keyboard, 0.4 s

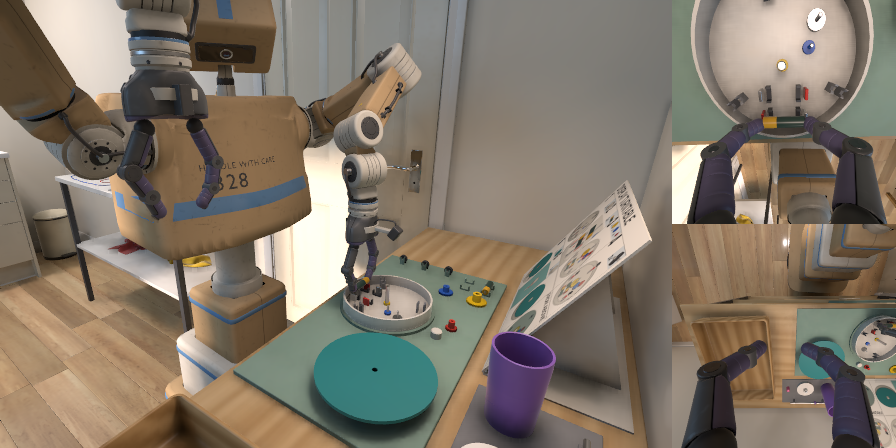R -189 115 423, 0 100 0, 61 0 79, 40, tips 0 -29 146, 0 28 146. L 55 356 682, 0 100 0, -57 0 -82, 44, tips 0 31 146, 0 -31 146. Base. Camera 410, 0 32 95, 100 -1 0

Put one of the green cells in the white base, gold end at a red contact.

L> f5 x15
